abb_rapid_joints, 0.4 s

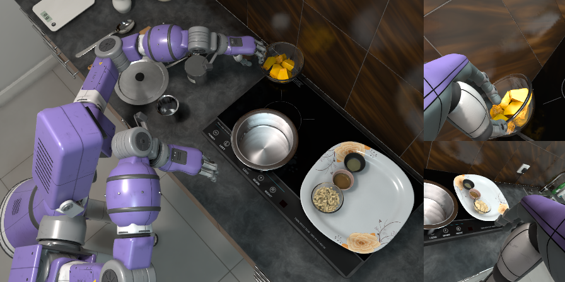R joints 157 10 -77 97 -88 103 -92, 413 74 413, 0 0 -100, 100 0 0, 96, tips 15 -12 123, 21 106 124, 4 106 125, -13 107 122. L joints 37 78 4 93 63 -46 17, 562 529 191, 36 6 -93, -92 -16 -37, 23, tips 15 -28 124, 21 -66 125, 4 -67 125, -12 -68 122. Torso joints 393. Camera 578 -305 1534, -10 37 -92, 100 6 -8
T_ROB_R: MoveAbsJ [156.9,10.1,-77.0,97.5,-87.6,102.9,-92.3], vmax, fine, tool0;
T_ROB_R: g_MoveTo 96.0;
T_ROB_R: Set_thumb [14.9,-12.0,123.1];
T_ROB_R: Set_index [21.1,105.6,124.2];
T_ROB_R: Set_middle [3.9,106.3,125.3];
T_ROB_R: Set_ring [-12.6,106.7,121.6];
T_ROB_L: MoveAbsJ [37.5,77.6,4.1,93.3,63.4,-46.0,17.0], vmax, fine, tool0;
T_ROB_L: g_MoveTo 23.4;
T_ROB_L: Set_thumb [14.8,-28.3,123.8];
T_ROB_L: Set_index [20.9,-66.0,125.1];
T_ROB_L: Set_middle [4.2,-67.3,125.5];
T_ROB_L: Set_ring [-12.3,-67.7,121.6];
Set_torso [392.9];

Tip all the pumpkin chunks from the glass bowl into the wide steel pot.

T_ROB_L: MoveAbsJ [45.3,70.0,-5.6,86.0,58.3,-41.4,13.1], vmax, fine, tool0;
T_ROB_L: g_MoveTo 26.1;
T_ROB_L: Set_thumb [14.7,-26.1,124.0];
T_ROB_L: Set_index [20.8,-67.3,125.3];
T_ROB_L: Set_middle [4.2,-67.4,125.7];
T_ROB_L: Set_ring [-12.4,-67.6,121.6];
